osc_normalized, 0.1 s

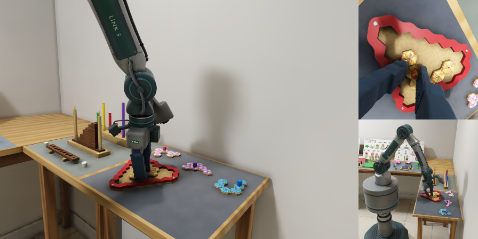R 478 -181 27, 22 8 -97, 93 28 23, 21. Camera -40 -505 307, 90 39 -21, 40 -91 5

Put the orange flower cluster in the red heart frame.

[0.000, 0.000, 0.000, 0.000, 0.000, 0.000, 0.43]
